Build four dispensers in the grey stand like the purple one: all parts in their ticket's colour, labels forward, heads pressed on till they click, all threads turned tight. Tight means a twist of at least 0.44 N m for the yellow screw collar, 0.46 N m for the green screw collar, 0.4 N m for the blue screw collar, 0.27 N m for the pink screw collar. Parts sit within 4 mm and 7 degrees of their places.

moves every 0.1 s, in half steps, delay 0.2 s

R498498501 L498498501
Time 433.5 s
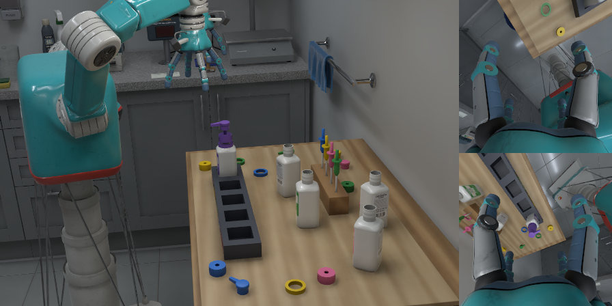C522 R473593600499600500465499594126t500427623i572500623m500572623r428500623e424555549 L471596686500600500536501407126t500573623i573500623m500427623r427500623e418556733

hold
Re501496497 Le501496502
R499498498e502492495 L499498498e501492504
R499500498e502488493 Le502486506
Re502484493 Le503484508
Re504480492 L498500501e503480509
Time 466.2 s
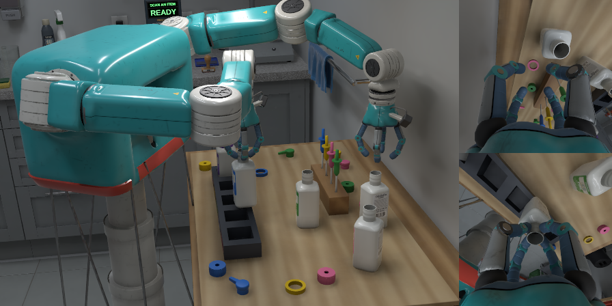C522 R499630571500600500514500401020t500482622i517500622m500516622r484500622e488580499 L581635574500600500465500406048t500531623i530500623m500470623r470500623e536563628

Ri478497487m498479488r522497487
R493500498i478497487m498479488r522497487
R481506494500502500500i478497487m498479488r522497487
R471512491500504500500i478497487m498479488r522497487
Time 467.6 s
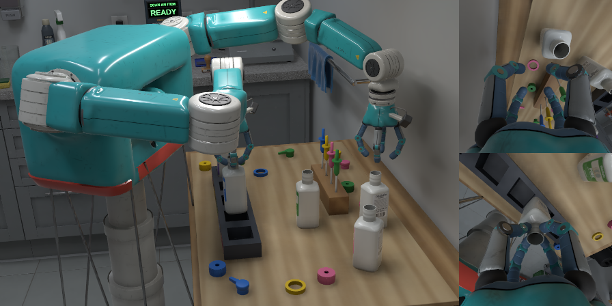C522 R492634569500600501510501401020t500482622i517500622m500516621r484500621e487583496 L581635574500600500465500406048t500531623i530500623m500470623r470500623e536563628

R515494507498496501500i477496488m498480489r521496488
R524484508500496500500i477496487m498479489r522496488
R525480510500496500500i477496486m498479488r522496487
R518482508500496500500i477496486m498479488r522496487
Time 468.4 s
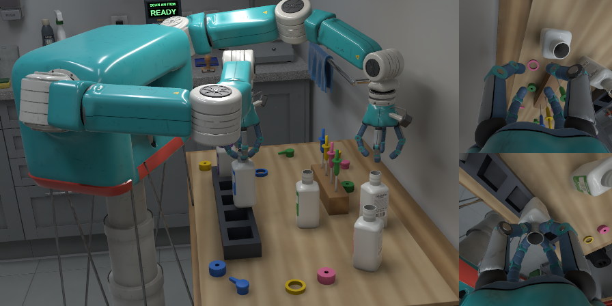C522 R499630571500600500514500401020t500482622i517500622m500516622r484500622e488580499 L581635574500600500465500406048t500531623i530500623m500470623r470500623e536563628

Ri477496487m499479488r522496487
R494496496i477496487m499479488r522496487 L496498495
R489498487i477496487m499479488r522496487 L491498482
R482498475500502500500i477496487m499479488r522496487e496510476 L484496463
R475498460500506500500i477496487m499479488r522496487 L478496446
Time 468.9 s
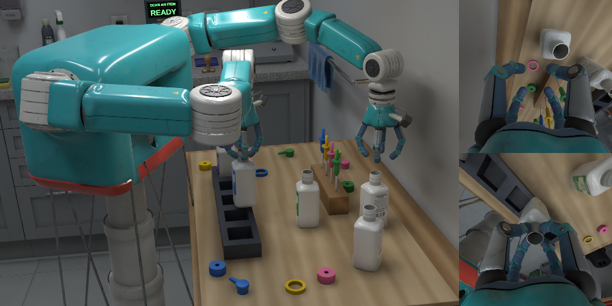C522 R498630570500600500514500401020t500482622i517500622m500516622r484500622e488580498 L581635573500600500465500406048t500531623i530500623m500470623r470500623e536563627

R474496458500508500500i477496486m499479488r522496487 L478496444
R480496469i477496486m499479488r522496487 L482498457
R488498485i477496486m499479488r522496487 L487498477
R494498496i477496486m499479488r522496487
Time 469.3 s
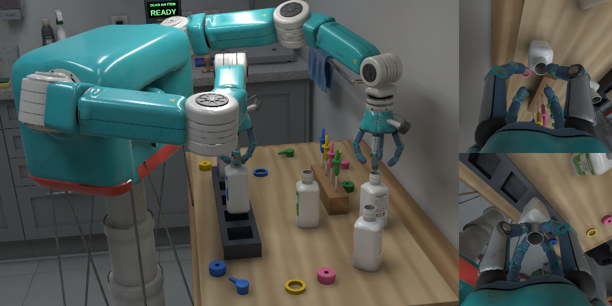C522 R493630561500600500511500401020t500482622i517500622m500516622r484500622e486582490 L577635561501600500465500406048t500531623i530500623m500470623r470500623e534564619

Ri477496486m499479488r522496487 L497496499
Ri477496486m499479488r522496487
Ri477496486m499479488r522496487
R498500501i477496486m499479488r522496487
R498506501i477496486m499479488r522496487
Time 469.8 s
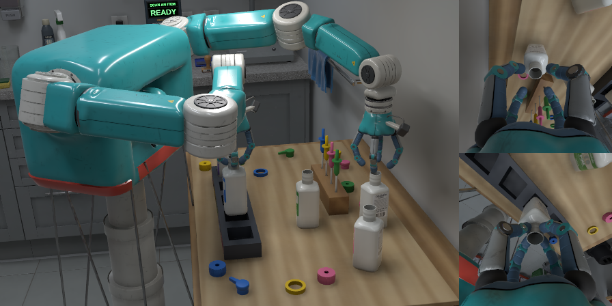C522 R493630561500600500511500401020t500482622i517500622m500516622r484500622e486582489 L576635561501600500465500406048t500531623i530500623m500470623r470500623e534564618

R498512501i477496486m499479488r522496487
R498516501i477496486m499479488r522496487
R499516503i477496486m499479488r522496487
R499512503i477496486m499479488r522496487
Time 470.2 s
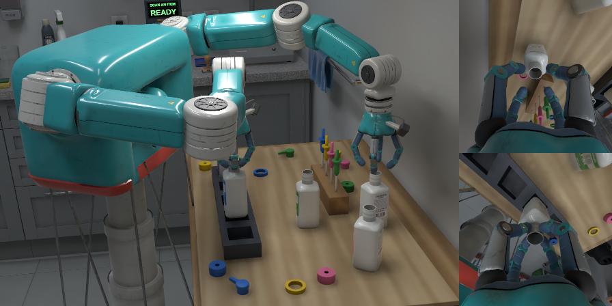C522 R493633561500600500511500401020t500482622i517500622m500516622r484500622e486583489 L576635561501600500465500406048t500531623i530500623m500470623r470500623e534564618

R498506501i477496486m499479488r522496487
Ri477496486m499479488r522496487
Ri477496486m499479488r522496487
Ri477496486m499479488r522496487
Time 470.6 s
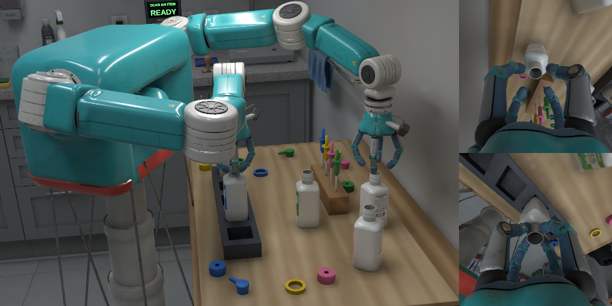C522 R493635561500600500511500401020t500482622i517500622m500516622r484500622e486585489 L576635561501600500465500406048t500531623i530500623m500470623r470500623e534564618

Ri477496486m499479488r522496487
R498500501i477496486m499479488r522496487 L498500501
R498508501i477496486m499479488r522496487 L498506501
R498516501i477496486m499479488r522496487 L498514501
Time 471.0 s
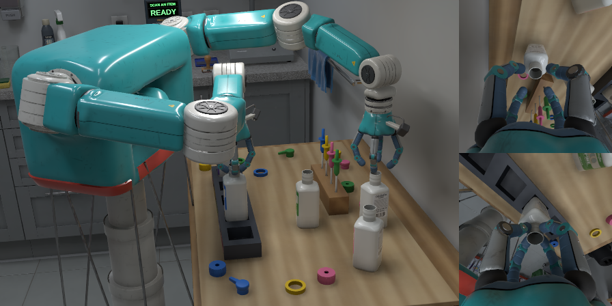C522 R493635561500600500511500401020t500482622i517500622m500516622r484500622e486585489 L576635561501600500465500406048t500531623i530500623m500470623r470500623e534564618

R498522501i477496486m499479488r522496487 L498522501
R498522501t500508496i487498493m499488494r513498494 L498524501
R498518501t500501500i499500500m500499500r501500500 L498524501
R498510501t500499500i501500500m500501500r499500500 L498520501t500493501i492500500m500508500r508500500
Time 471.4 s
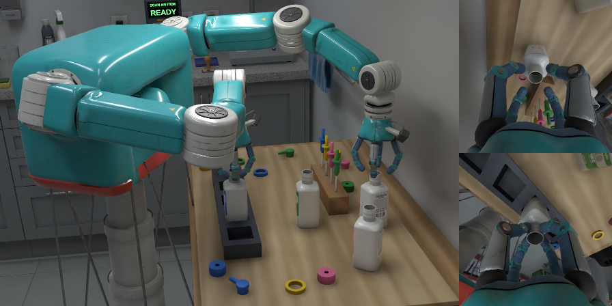C522 R493640561500600500511500401021t500482622i517500622m500516622r483500622e485587489 L576640561500600500465500406048t500531623i530500623m500470623r470500623e534567617

Rt500497500i502500500m500502500r498500500 L498514501t500489501i487500500m500513500r513500500
Rt500496500i503500500m500503500r497500500 L500506500t500488500i487500500m500513500r513500500
R498500501t500494500i507500500m500507500r493500500 Lt500496498i495500498m500505498r505500498
Ri507500500m500507500r493500500 Lt500491497i488500495m500513495r512500495
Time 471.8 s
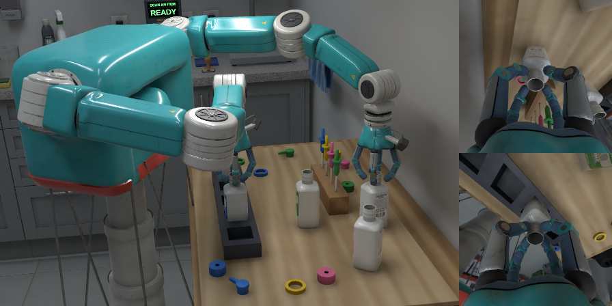C522 R493642561500600500511500401026t500479623i519500622m500519622r481500622e485588489 L577643561501600500465500406029t500522624i521500624m500479624r479500624e534569617

Rt500496500 Lt500498499i496500498m500504498r504500498
Rm500504501r497500501 Lt500492497i487500495m500512495r513500495
Ri501500501 Lt500486493i480500489m500519490r521500489
Lt500483491i476500486m500523487r524500486
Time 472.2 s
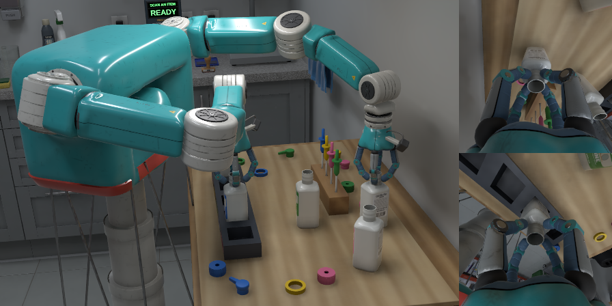C522 R493642561500600500511500401038t500474623i526500623m500525622r475500623e485588489 L577644561501600500465500406022t500519623i518500622m500483622r482500622e534570616

Rr499500500
Li477500487m500521488r523500487
hold
Le503512503
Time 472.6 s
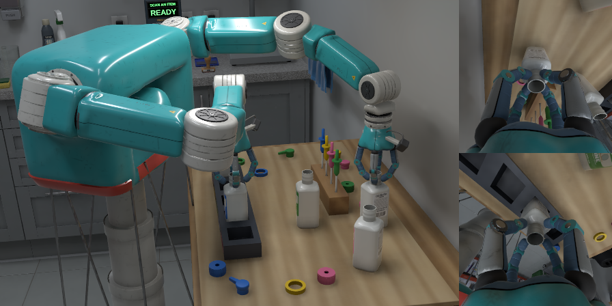C522 R493642561500600500511500401040t500474623i526500623m500527623r473500623e485588489 L577644561501600500465500406020t500518622i517500622m500485622r483500622e534570617

Le503526508
Le502532510
Le504536511
Le502538512
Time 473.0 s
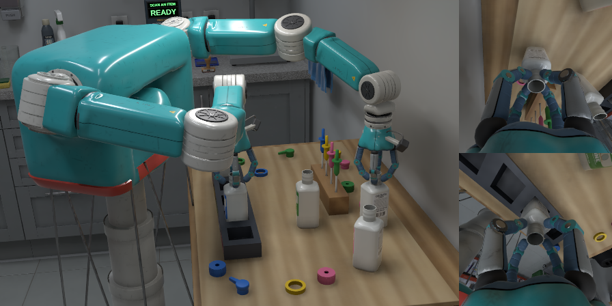C522 R493642561500600500511500401040t500474623i526500623m500527623r473500623e485588489 L576643560500600500465500406020t500518622i517500622m500485622r483500622e535573618

L498496501500500500500e500532506
Le499526503
hold
hold
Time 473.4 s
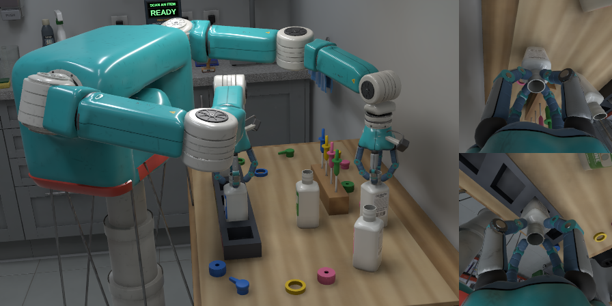C522 R493642561500600500511500401040t500474623i526500623m500527623r473500623e485588489 L577643561500600500465500406020t500518622i517500622m500485622r483500622e535580620

hold
hold
R498494501 L498494501
R498482501 L498482501
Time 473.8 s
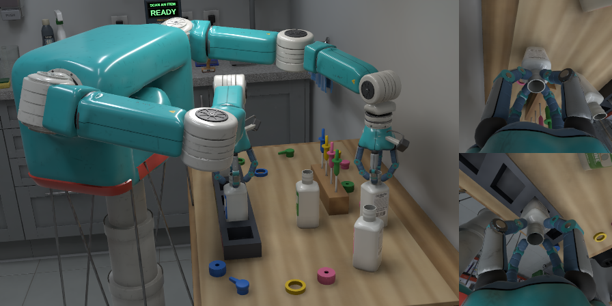C522 R493642561500600500511500401040t500474623i526500623m500527623r473500623e485588489 L577644561500600500465500406020t500518622i517500622m500485622r483500622e535580620

R497466499 L496464501
R493442488 L492436501
R489420470 L486410503
R482420445 L471398502500496500500
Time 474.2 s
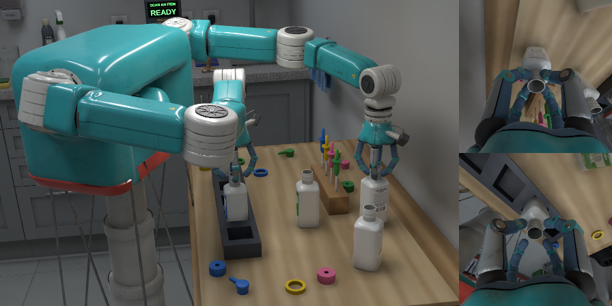C522 R493635560500600500511500401040t500474623i526500623m500527623r473500623e486584488 L576637561500600500465500406020t500518622i517500622m500485622r483500622e536576621

R476430422 L455396504501488502500
R472448406e462466407 L436404506501480502500
R470462400e449458401 L422414507500474500500e500454540
R469472396e437468402 L410430509500468500500e498452537
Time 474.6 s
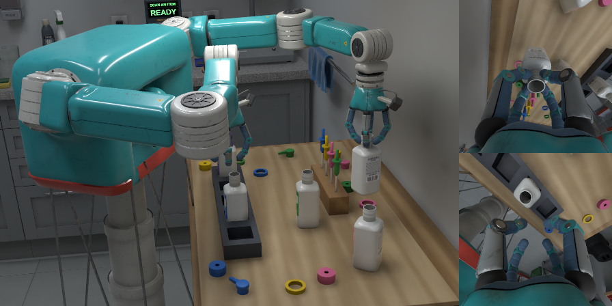C522 R488620542500600500510500401040t500474623i526500623m500527623r473500623e480576473 L565614562500600500475500403020t500518622i517500622m500485622r483500622e536565627

R468478395499500498500 L401440508500464500500
R467490393 L395460509501462502500
R469492392 L395466509501460502500
R469496392 L395476509501460502500
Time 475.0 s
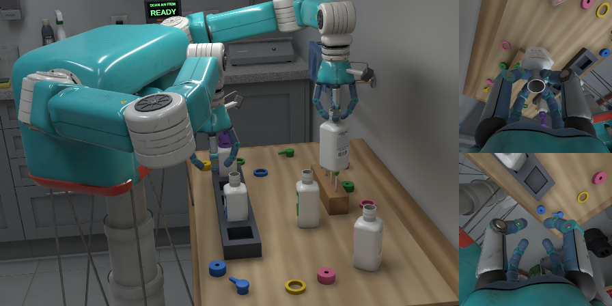C522 R482616522501600500510500401040t500474623i526500623m500527623r473500623e465571452 L547603563501600500498500400020t500518622i517500622m500485622r483500622e536556634

R469498392498500501500 L393482509501460502500i477501487r523501487
R469502392 L393488509498460501500i477501487r523501487
R467504393 L396494508500462500500i477501487r523501487
R467506393 L409498508501466502500i477501487r523501487
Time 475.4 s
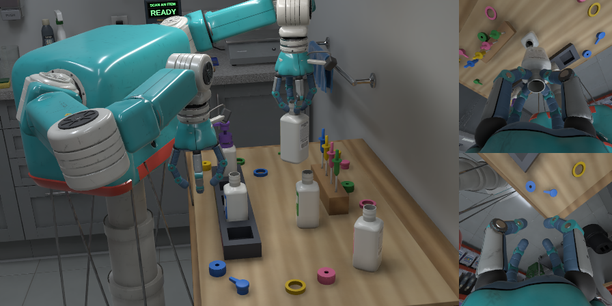C522 R475617496500600501511501401040t500474623i526500623m500527623r473500623e440570436 L522600565501600500530499405020t500518622i517500622m500485622r483500622e534551637

R471508396498500501500 L424500506501472502500i477501487r523501487
R475508407 L446500505501484502500i477501487m500520489r523501487
R479506425 L467502503i477502487r523502487
R485504448 L484500504i477502487r523502487
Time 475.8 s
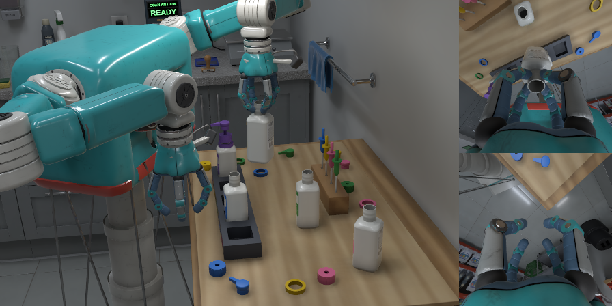C522 R470619475500600500510500401040t500474623i526500623m500527623r473500623e414566430 L507600566500600500545500411020t500518622i517500622m500485622r483500622e533548634

R491502469 Li477502487r523502487
R495500487 Li477502487r523502487
Li477502487r523502487
Li477502487r523502487
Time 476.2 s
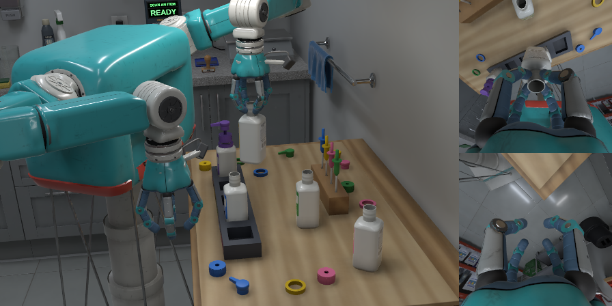C522 R468620469500600500510500401040t500474623i526500623m500527623r473500623e406563431 L506600567500600500545500411020t500518622i517500622m500485622r483500622e533548634

Lt500483491i477502487r523502487
Li477502487r523502487 B499500501
Li477502487r523502487 B493500511
Li477502487r523502487 B482500528
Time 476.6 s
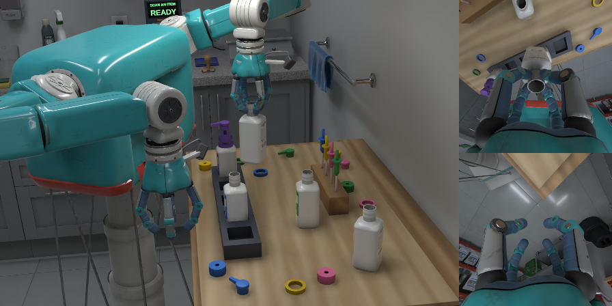C522 R468620469500600500510500401040t500474623i526500623m500527623r473500623e406563431 L506600567500600500545501411020t500518622i517500622m500485622r483500622e533548634

Li477502487r523502487 B471499544
R491494505 Li477502487r523502487 B467500552
Li477502487r523502487 B470502550
L504500499i477502487r523502487 B478503542
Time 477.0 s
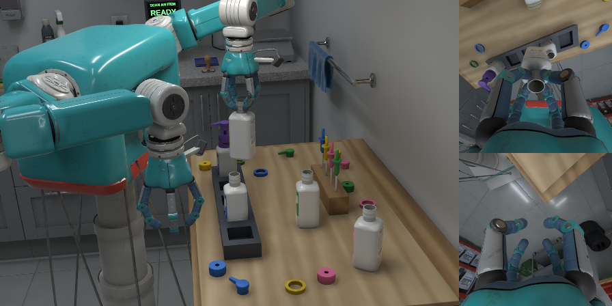C522 R467620476500600500519500402040t500474623i526500623m500527623r473500623e409563432 L496600576500600500553500415020t500518622i517500622m500485622r483500622e517548645

Li477502487r523502487 B490503531
Li477502487r523502487 B499503526
Li477502487r523502487 B503503532
Li477502487r523502487 B504504544
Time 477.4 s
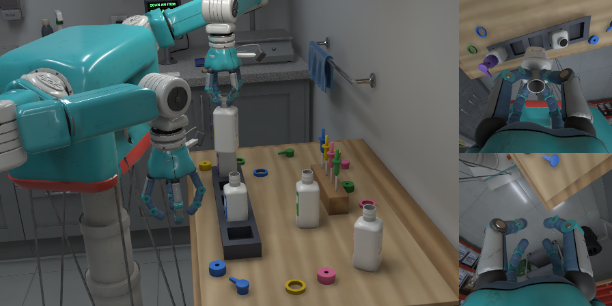C522 R471620482500600500528500404040t500474623i526500623m500527623r473500623e417563433 L491600585500600500560500420020t500518622i517500622m500485622r483500622e506548655

Li477502487r523502487 B505505554
Li477502487r523502487 B506507558
R502498499 Li477502487r523502487 B506509557
Li477502487r523502487 B505510549
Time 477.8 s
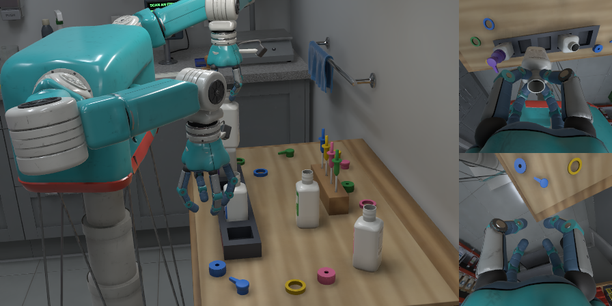C522 R491620493500600500545500411040t500474623i526500623m500527623r473500623e443563435 L492600598500600500574500433020t500518622i517500622m500485622r483500622e495548668

Li477502487r523502487 B504512537
Li477502487r523502487 B502514522
Li477502487r523502487 B500515507
R494496496 L497496497i477502487r523502487
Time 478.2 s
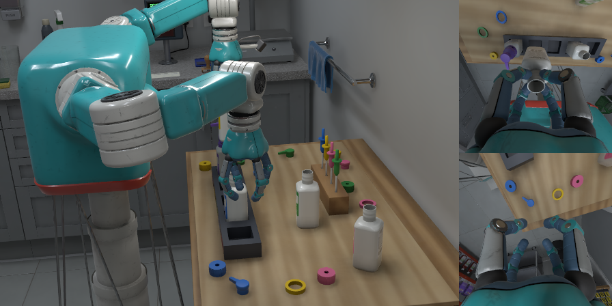C522 R502620500500600500554500416040t500474623i526500623m500527623r473500623e463563438 L492601604499600500580501440020t500518622i517500622m500485622r483500622e486548676

Li477502487r523502487
Li477502487r523502487
Li477502487r523502487
R498498501 Li477502487r523502487
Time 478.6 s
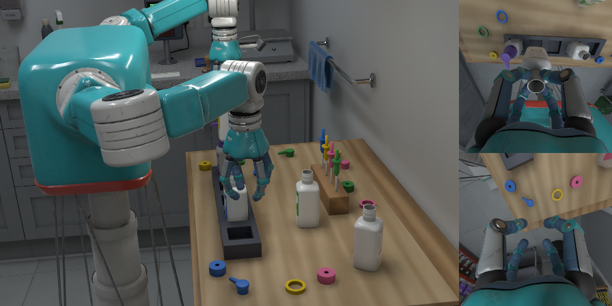C522 R501620499500600500554500416040t500474623i526500623m500527623r473500623e462563438 L492600604500600500580500440020t500518622i517500622m500485622r483500622e486548676

Li477502487r523502487
Li477502487r523502487
Li477502487r523502487
Li477502487r523502487
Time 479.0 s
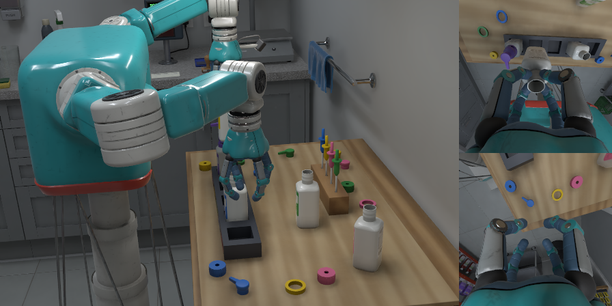C522 R501620499500600500554500416040t500474623i526500623m500527623r473500623e462563438 L492600604500600500580500440020t500518622i517500622m500485622r483500622e486548676

R500500500 L498500501i477502487r523502487 B500500500
R504510499 L497510499i477502487r523502487
R511524500500498500500t500494501i507500500m500506500r494500500 L496526499i477502487r523502487
R522544501500492500500t500490501i510500500m500510500r490500500 L496550499i477502487r523502487
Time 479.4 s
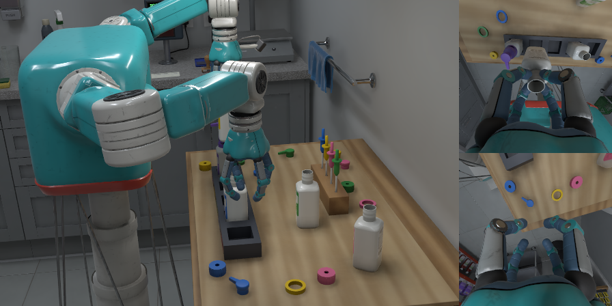C522 R501621500500600500554500416040t500474623i526500623m500527623r473500623e463564438 L492601604500600500580500440020t500518622i517500622m500485622r483500622e486549676

R530562502500486500500t500491500 L498570501i477503487r523502487
R536576500500478500500 L498582501i477503487r523503487
R538582499500474500500 L496584499i477503487r523503487
R540586498499474498500t500499500 L494572500i477503487r523503487
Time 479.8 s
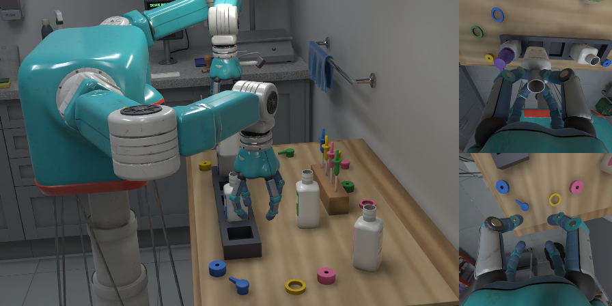C522 R508634500500600500562501422058t500464623i535500624m500535623r464500623e468572439 L491616604499600500580501440020t500518622i517500622m500485622r483500622e488557676

R540586500499474498500 L496554499499498498500i477503487r523503487
R539582501500472500500 L498536501i477503487r523503487
R536576500500476500500 L497520499i477503487r523503487
R530564500499484498500 Li477503487r523503487
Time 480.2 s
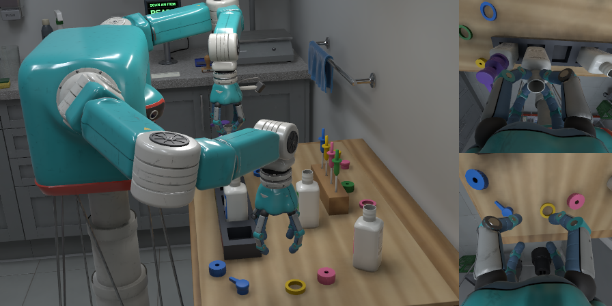C522 R516653500499600500576501436060t500463623i536500624m500536623r463500623e473584443 L491629604500600500581500441020t500518622i517500622m500485622r483500622e490564676

R521548499499490498500 Li477503487r523503487
R513530500 Li477503487r523503487
R506518500 L498498501i477503487r523503487
R504506501 L498498501i477503487r523503487
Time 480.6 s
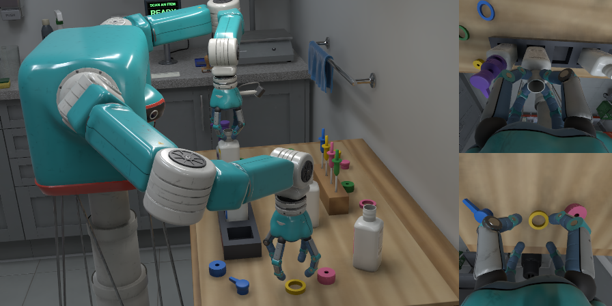C522 R522664500500600500582500443060t500463623i536500624m500536623r463500623e476591446 L491630604500600500581500441020t500518622i517500622m500485622r483500622e490565676

Li477503487r523503487
Li477503487r523503487
Li477503487r523503487
Li477503487r523503487
